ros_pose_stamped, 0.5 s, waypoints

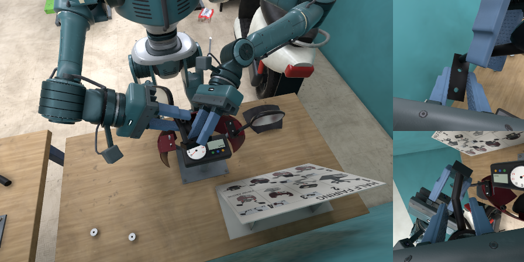R 532 -52 434, 11 85 -51, -2 -51 -86, 34. L 572 -23 410, 66 -65 -37, -71 -37 -60, 25. Base. Camera 749 -83 786, -45 15 -88, 29 96 1
right_pose: {position: {x: 0.5322, y: -0.0518, z: 0.4336}, orientation: {x: -0.868, y: 0.034, z: -0.044, w: 0.493}}
right_gripper: {position: 0.0339}
left_pose: {position: {x: 0.5716, y: -0.0232, z: 0.4104}, orientation: {x: 0.612, y: -0.559, z: 0.559, w: 0.020}}
left_gripper: {position: 0.0251}
base: {forward: 0.0000, left: 0.0000, turn_left: 0.000}

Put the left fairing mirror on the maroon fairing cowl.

right_pose: {position: {x: 0.5215, y: -0.1944, z: 0.5126}, orientation: {x: -0.849, y: -0.146, z: -0.219, w: 0.457}}
left_pose: {position: {x: 0.5387, y: -0.0477, z: 0.4056}, orientation: {x: 0.793, y: -0.412, z: 0.445, w: 0.063}}
left_gripper: {position: 0.0013}
